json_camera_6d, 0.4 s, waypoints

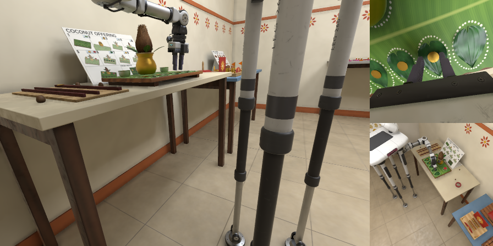R -37 -288 916, -6 91 40, 60 -28 75, 35. Base. Camera 866, -5 -94 -33
{"arm": {"position": [-0.037, -0.288, 0.916], "rotation": [-0.796, -0.287, 0.533, 0.602, -0.284, 0.746], "gripper": 0.035}, "base": [0.000, 0.000, 0.000]}

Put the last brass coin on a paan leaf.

{"arm": {"position": [-0.099, -0.269, 0.781], "rotation": [-0.812, -0.285, 0.509, 0.580, -0.294, 0.760], "gripper": 0.040}, "base": [0.000, 0.000, 0.000]}
